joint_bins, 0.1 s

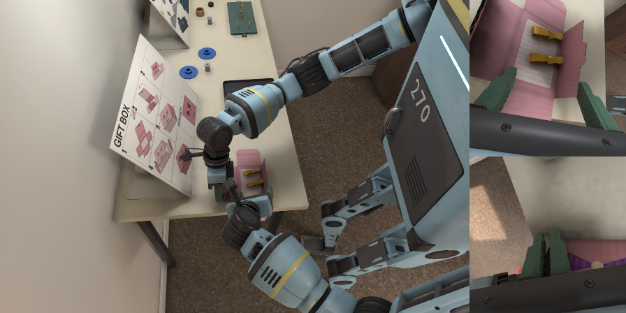R joints 56 5 -55 59 58 -76 33, 497 11 806, -5 37 -93, 10 -92 -37, 7. L joints 39 20 -50 81 82 -68 -44, 392 0 812, -18 -74 -64, -92 -10 37, 78. Torso joints 509. Base. Camera 434 380 1574, 3 -55 -83, -100 -6 1

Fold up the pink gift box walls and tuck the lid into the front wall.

128 128 128 128 128 128 128 20 124 131 126 136 119 136 126 171 128 128 128 128
